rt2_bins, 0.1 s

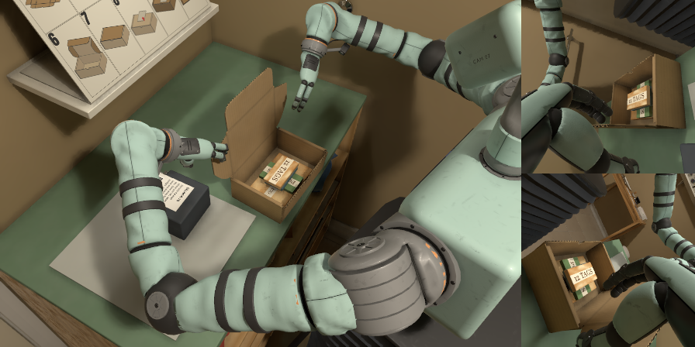R 509 -162 978, 11 24 -97, -55 82 14, 57, tips 13 4 104, 18 74 106, 3 74 106. L 499 158 1000, 26 -36 -89, 55 82 -17, 57, tips 12 -5 104, 17 -74 105, 3 -74 105. Base. Camera 4 512 1695, 43 -46 -77, -70 -71 3

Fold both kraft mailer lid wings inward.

0 139 126 132 137 121 146 72 128 128 128 128 128 128 128 128 128 126 128 127 128 128 130 75 128 128 128 128 128 128 128 128 128 128 128 128
